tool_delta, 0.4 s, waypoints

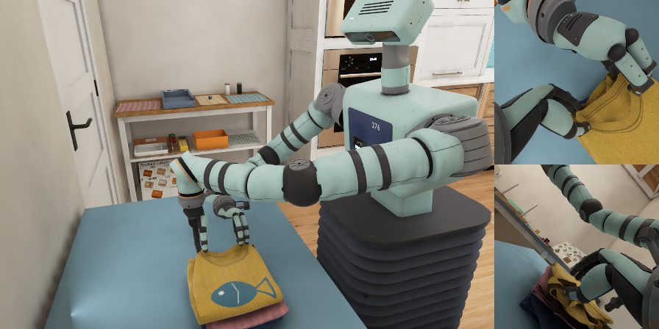R -20 509 709, 24 66 -71, 21 -75 -63, 23, tips 13 22 104, 18 57 105, 3 57 105. L -115 509 683, 23 71 -67, 22 -71 -67, 22, tips 13 -22 104, 18 -57 105, 3 -56 105. Base. Camera 588, -1 39 92, 100 2 0

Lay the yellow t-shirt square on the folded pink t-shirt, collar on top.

R499492451539501500499t500500500i500500500m500500500 L500489452532500500501t500500500i500500500m500499500 B500500500
